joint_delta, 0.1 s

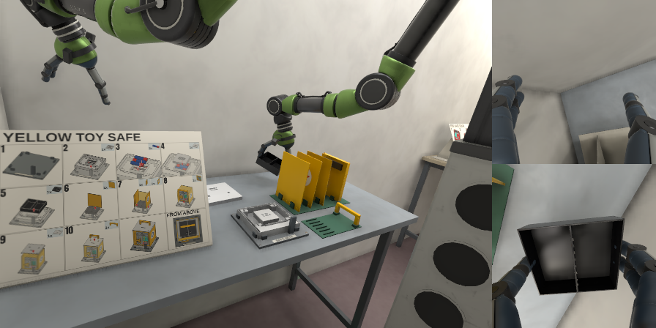R joints -9 14 69 -9 -104 -11, 542 -164 96, 30 3 -95, 89 36 30, 104, tips 0 -61 146, 12 60 147, -12 60 147. L joints 31 40 64 34 -110 20, 702 479 339, 59 -2 -81, -50 -80 -35, 126, tips 0 75 145, 12 -74 147, -12 -74 147. Torso joints 830. Base. Camera -138 570 410, 72 -62 -32, -62 -78 11

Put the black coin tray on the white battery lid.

R430499518668513862485t500509501i500491501m500493501 B500500500
